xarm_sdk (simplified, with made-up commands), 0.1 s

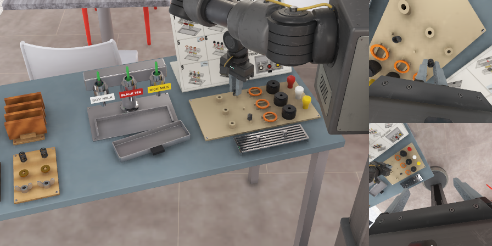R 457 -8 447, 0 0 -100, 0 -100 0, 110. L 512 325 54, 1 0 -100, 72 69 1, 16. Base. Camera -840 465 1131, 74 2 -67, 0 -100 -3
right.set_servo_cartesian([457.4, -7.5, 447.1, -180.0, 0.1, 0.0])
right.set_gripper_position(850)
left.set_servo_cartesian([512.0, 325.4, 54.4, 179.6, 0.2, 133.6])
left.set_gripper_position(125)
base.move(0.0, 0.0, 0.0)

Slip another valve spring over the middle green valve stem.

right.set_servo_cartesian([456.7, -7.0, 447.5, -180.0, 0.0, 0.0])
left.set_servo_cartesian([503.8, 356.7, 91.2, 179.6, 0.2, 130.6])
left.set_gripper_position(79)
base.move(0.1, 0.0, 0.0)
